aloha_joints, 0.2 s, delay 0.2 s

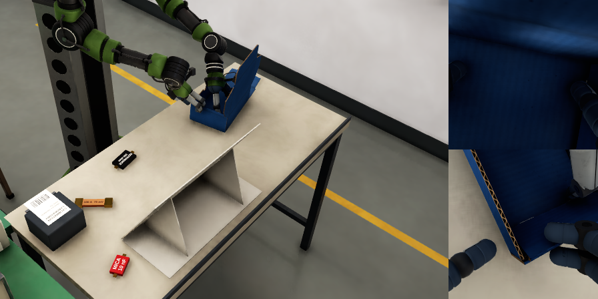R joints -6 -11 94 33 -96 16, 406 -87 863, 39 33 -86, 88 -39 25, 41, tips 0 -31 129, 12 25 130, -12 29 130. L joints -25 1 75 45 -45 85, 496 -15 828, 37 -6 -93, 3 -100 8, 109, tips 0 55 149, 12 -60 149, -12 -82 142. Torso joints 784. Base. Camera 941 -1391 2012, -22 69 -69, 93 35 5
[-0.429, 0.012, 1.305, 0.789, -0.784, 1.481, 0.87, 0.000, 0.055, 0.149, 0.012, -0.060, 0.149, -0.012, -0.082, 0.142, -0.102, -0.191, 1.640, 0.568, -1.683, 0.287, 0.33, 0.000, -0.031, 0.129, 0.012, 0.025, 0.130, -0.012, 0.029, 0.130, 0.784, 0.000, 0.000, 0.000]

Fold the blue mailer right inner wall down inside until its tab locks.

[-0.414, 0.002, 1.273, 0.901, -0.755, 1.404, 0.90, 0.000, 0.077, 0.143, 0.012, -0.069, 0.147, -0.012, -0.056, 0.148, -0.037, -0.188, 1.615, 0.690, -1.671, 0.309, 0.36, 0.000, -0.031, 0.129, 0.012, 0.031, 0.131, -0.012, 0.031, 0.132, 0.784, 0.000, 0.000, 0.000]
